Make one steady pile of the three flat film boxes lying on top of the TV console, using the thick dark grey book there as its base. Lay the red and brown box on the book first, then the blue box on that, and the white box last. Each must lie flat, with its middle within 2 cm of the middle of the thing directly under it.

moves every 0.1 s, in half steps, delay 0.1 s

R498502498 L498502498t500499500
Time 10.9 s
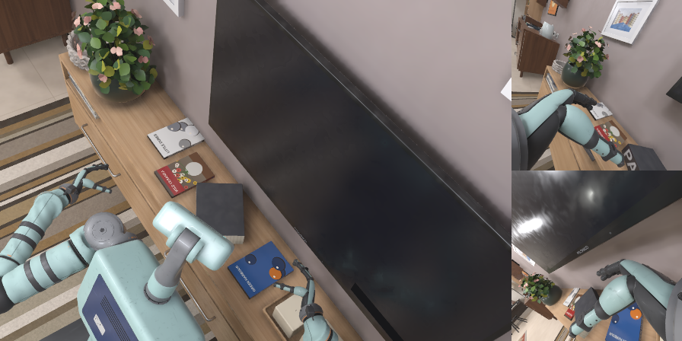C553 R562828405420509560560513579080t513490603i518589604m503590605e560866304 L422838481592530526529495404081t513510603i518411604m503411605e375825375

L503508510496500502500t500494501i500506501m500506500
L511520527492498503500t500489501i500511501m500512500
L517534544486498502500t500485501i500512501m500512500e449442579
L522542557481498504500t500487500i500511500m500512500e445420612
L527544561479498506500t500489500i500511500m500512500e454438624
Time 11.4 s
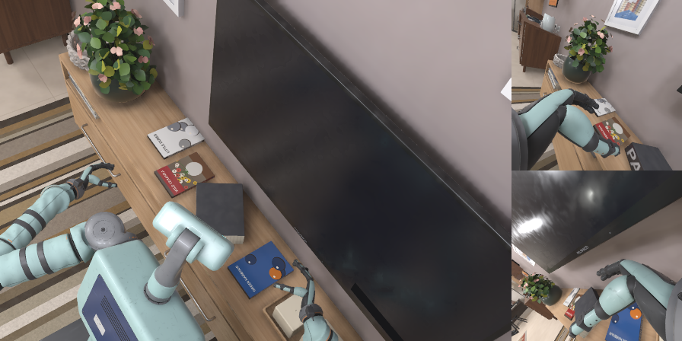C553 R562828405420509560560513579080t513490603i518589604m503590605e560867304 L426844490591535523530486406059t513496605i518424606m503423605e365814392

R500500500 L532550568475498507500t500488500i500511500m500512500e475516614
L532554576473496509500t500494500i500511500m500511500
L533554580471494509500t500495500i500505500m500505500
L539554577469494509500t500497500i500504500m500504500
L544556570467496510500t500497500
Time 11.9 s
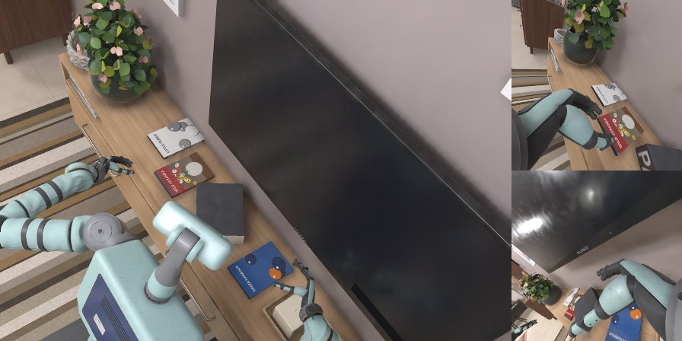C553 R562828405420509560560513579080t513490603i518589604m503590605e560866304 L437859510587547514534463413036t513486605i518437606m504437605e363822424

L547554566466496512500t500494499i500506499m500503499
L548550560464494512500t500499500i500501500m500501500
L548546554465494510500
L551542544465496510500t500501500
L552538534464496512500
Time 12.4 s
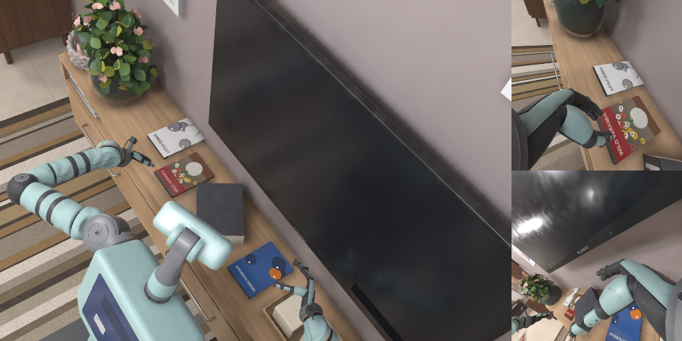C553 R562828405420509560560513579080t513490603i518589604m503590605e560866304 L449872525582557501540442429031t513483605i518439606m504439605e371818452

L551532526464496512500
L552528518465496510500
L555522510465496510500
L556516504464498512500
L554510500467498510500e580478555
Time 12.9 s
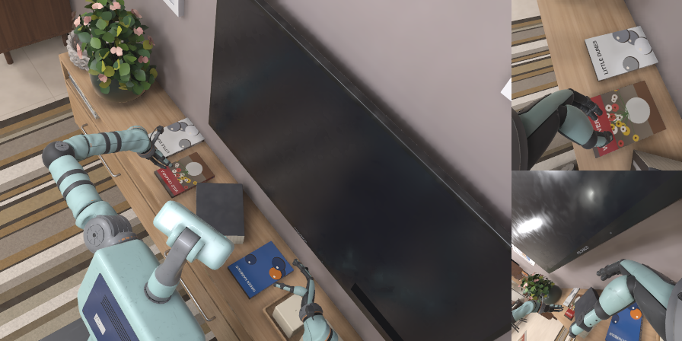C553 R562828405420509560560513579080t513490603i518589604m503590605e560866304 L465881530577562482549426454031t513483604i518439606m504439605e391809476

Re504498504 L553508498469496510500e564516542
L547518497473496509500
L539526496479498506500
L527534497
R500502498 L516530500498500500500
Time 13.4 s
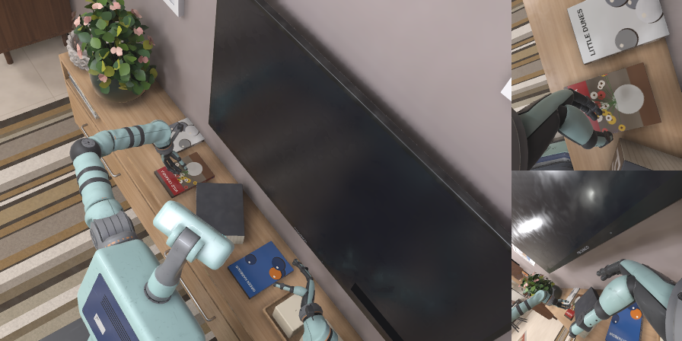C553 R562828405420509560560513579080t513490603i518589604m503590605e560866304 L477886530572561469556421475031t513483604i518439606m504439605e407815486

L508518499500500500500
hold
hold
hold
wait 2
L496500496
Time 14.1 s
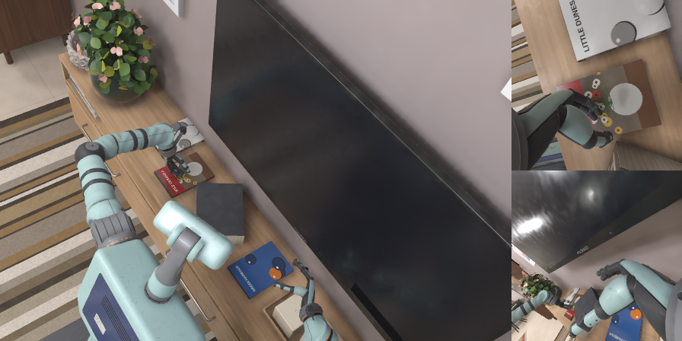C553 R562828405420509560560513579080t513490603i518589604m503590605e560866304 L478889530572562468556421475031t513483604i518439606m504439605e410820487

hold
hold
hold
L500506498
L500514498
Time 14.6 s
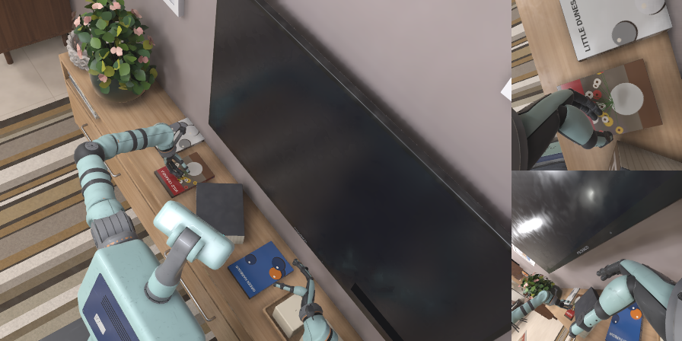C553 R562828405420509560560513579080t513490603i518589604m503590605e560866304 L478889530572561468556421475031t513483604i518439606m504439605e409820487

L500522498
L500522498
L498516496
L500512496m500494501
Lm500492502
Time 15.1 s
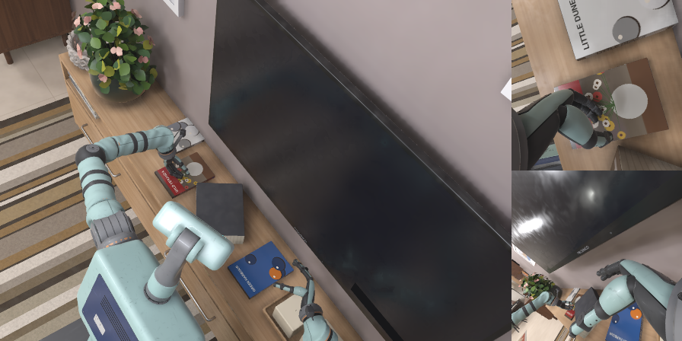C553 R562828405420509560560513579080t513490603i518589604m503590605e560866304 L478892530572562469557422475028t513483604i518439606m504445603e410823487

Lm500490502
Li500499500m499488503
L499508494i500498500m499487503
L491508489m499486503
L474510479i500499500m499485503
L459510467m499484503
L450510460m499483503
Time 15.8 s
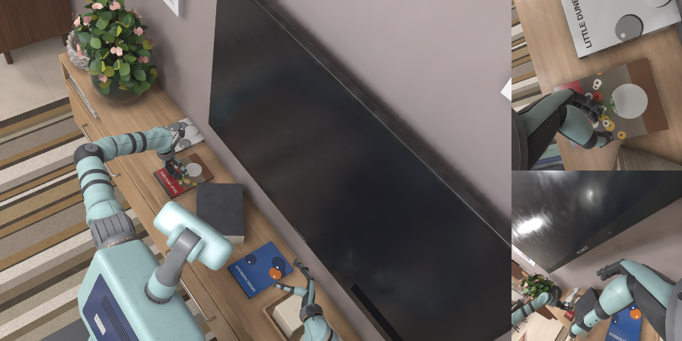C553 R563828405420509560560513579080t513490603i518589604m503590605e560866304 L475892527572562469557422475029t513483604i518439605m504444604e406818485

L446510460m499482503
L446510460m499481502
L448510460m498481502
L456510465m498480502
L465508474m498479502e481482486
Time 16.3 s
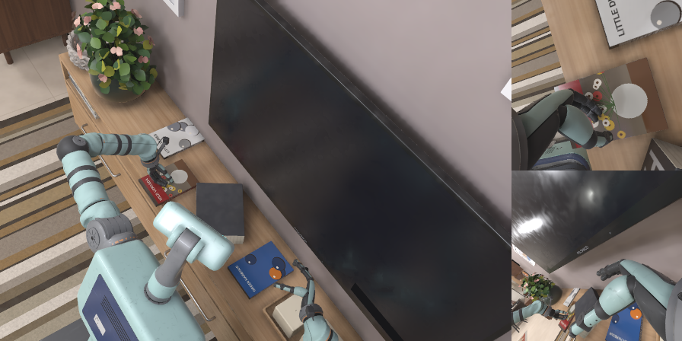C553 R562828405420509560560513579080t513490603i518589604m503590605e560866304 L462892517572562469557422475030t513483604i518438605m504443605e399805481

L478492483m498479502
L483476490498498498500m498479502
L467476488497492492500
L442482483496486485500m500499500
L418490481494480481500m501513499
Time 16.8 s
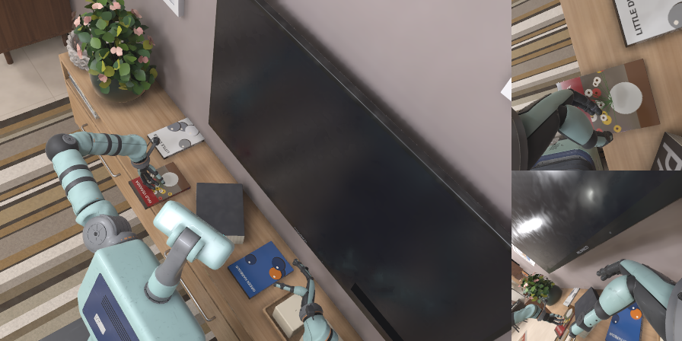C553 R562828406420509560560513579080t513490603i518589604m503590605e560866304 L455888514574560470556420477040t513483604i518438606m502422607e392803476

L408498477495476477500m501515499
L408504475495476477500m501512499
L416508478495476477500m501506499
L437518485495478473500
L461528491497480471500
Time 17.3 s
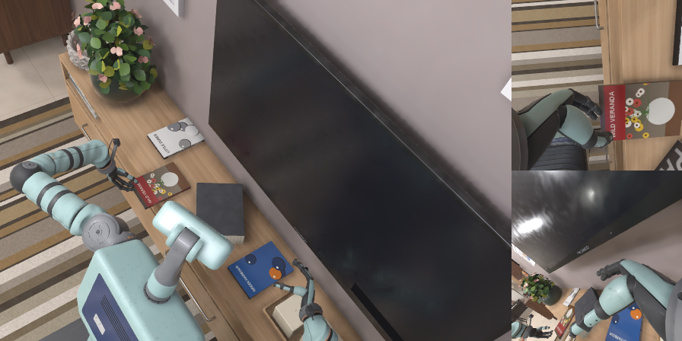C553 R562828405420509560560513579080t513490603i518589604m503590605e560866304 L432887510589542485542409492033t513483604i518438606m503437606e372812455

L478538496499480470500
L490544497499480470500
L494546497499482470500
L496544498501484470500
L498534500501486474500
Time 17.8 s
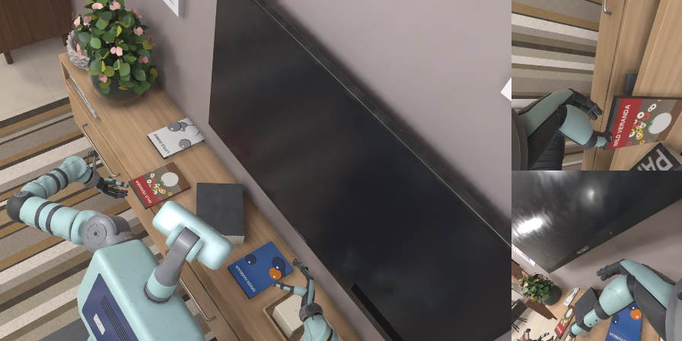C553 R562828405420509560560513579080t513490603i518589604m503590605e560866304 L426896509599514503514401500032t513483604i518438606m504438605e370832443

L498524498500490482500e514548480
L498514498501494492500
hold
hold
hold
